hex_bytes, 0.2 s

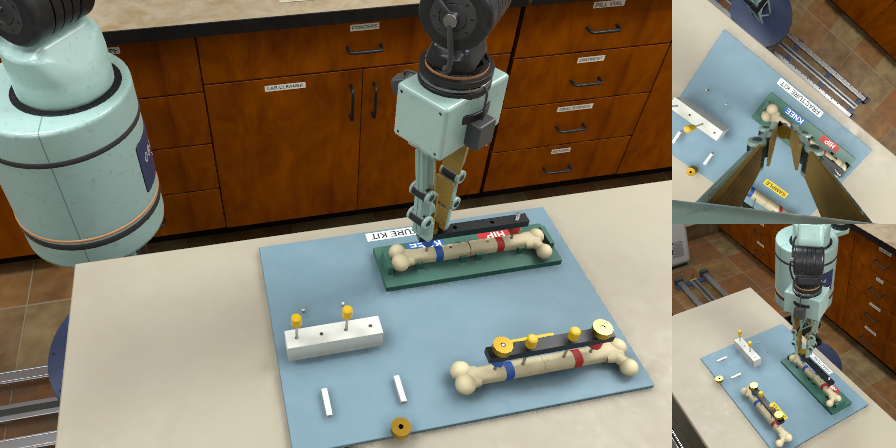R 148 662 670, 0 100 0, 74 0 67, 24. Base. Camera 775, 1 71 70, 100 -1 0

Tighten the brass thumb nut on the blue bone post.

7FD7FD801801802BEDEA9800800800
